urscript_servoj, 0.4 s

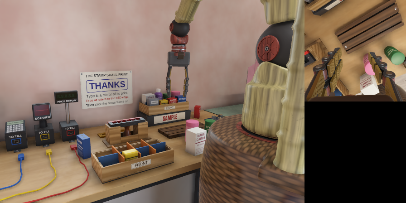R joints 28 7 32 99 1 42 18, 487 -234 1001, 1 1 -100, -72 -69 -1, 57. Torso joints 257. Camera -69 573 1179, 64 -74 -22, -75 -66 1
servoj([0.4825, 0.1192, 0.5602, 1.7234, 0.0154, 0.7328, 0.3169])
rq_move(144)
set_torso([0.257])

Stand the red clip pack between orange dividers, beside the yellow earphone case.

servoj([0.6236, 0.2814, 0.5058, 1.5329, 0.0093, 0.8084, 0.3201])
